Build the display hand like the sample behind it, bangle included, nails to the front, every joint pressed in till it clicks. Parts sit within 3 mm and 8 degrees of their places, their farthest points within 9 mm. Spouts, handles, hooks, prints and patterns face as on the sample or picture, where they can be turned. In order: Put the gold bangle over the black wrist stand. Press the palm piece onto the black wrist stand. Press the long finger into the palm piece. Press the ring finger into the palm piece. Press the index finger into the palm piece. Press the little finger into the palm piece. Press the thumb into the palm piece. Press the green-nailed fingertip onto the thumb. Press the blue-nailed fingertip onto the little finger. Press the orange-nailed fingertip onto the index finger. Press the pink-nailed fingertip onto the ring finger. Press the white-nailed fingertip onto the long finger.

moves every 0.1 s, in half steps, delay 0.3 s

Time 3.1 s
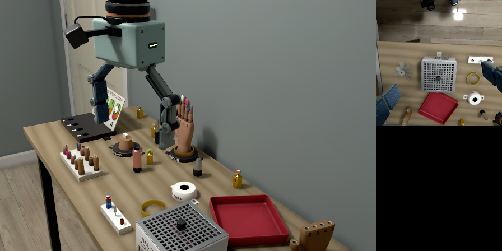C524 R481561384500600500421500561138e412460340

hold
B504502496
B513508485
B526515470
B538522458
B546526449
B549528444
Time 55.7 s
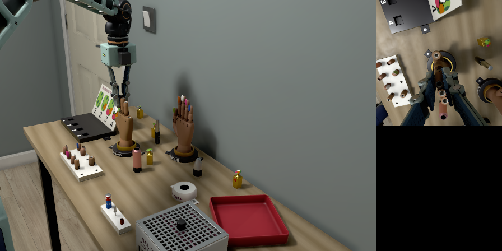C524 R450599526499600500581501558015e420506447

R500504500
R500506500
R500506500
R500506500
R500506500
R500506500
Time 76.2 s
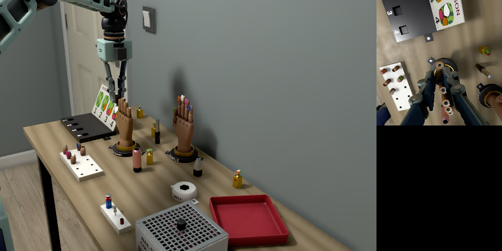C524 R446598532499600500581501559017e420511449

hold
hold
hold
hold
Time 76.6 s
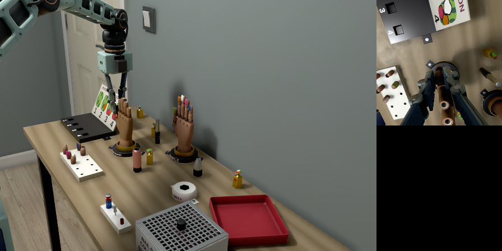C524 R446606532499600500581501559017e420514450

R500502500
R500506500
R500508500
R500506500
R500506500
R500506500
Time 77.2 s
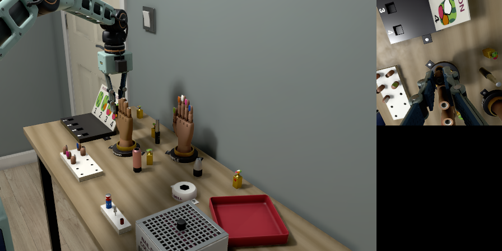C524 R446606532499600500581501559017e420514451

R500506500
R500510500
R499514499
R500512497
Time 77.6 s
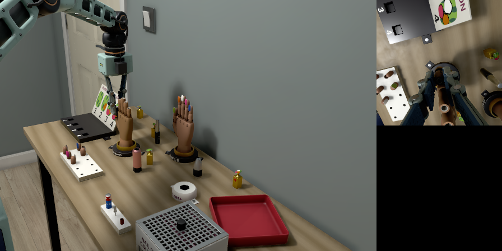C524 R446608532499600500581501559017e420515451

R500510497
R498514496
R498520496
R498524496497500500500
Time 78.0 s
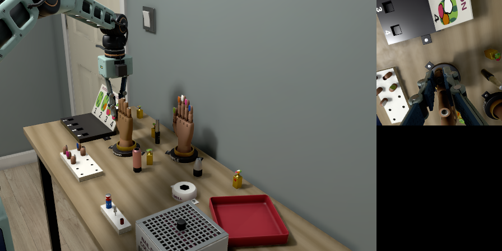C524 R446609532499600501581500559017e420515451

R498530496
R498534496
R498540496
R498544496
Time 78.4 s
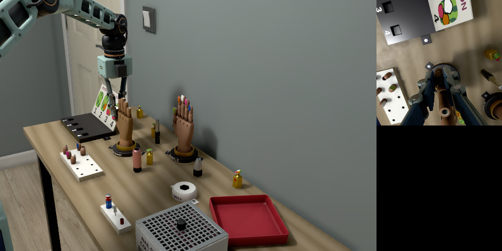C524 R446609532499600501581500559017e420515451

R500548494
R500552494
R498558496
R500506506499500501500
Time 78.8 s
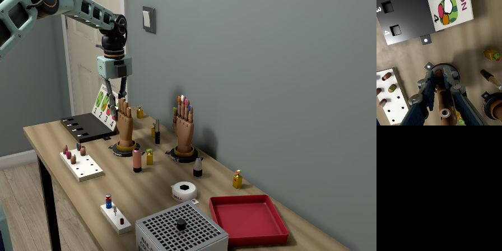C524 R446610532500600502581499559017e420516451

hold
R502506504500500500500
hold
hold
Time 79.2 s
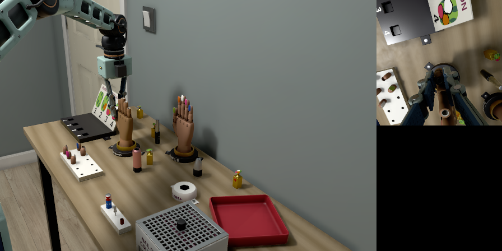C524 R446610532499600501581500559017e420516451

hold
R501502501500500500500
hold
hold
hold
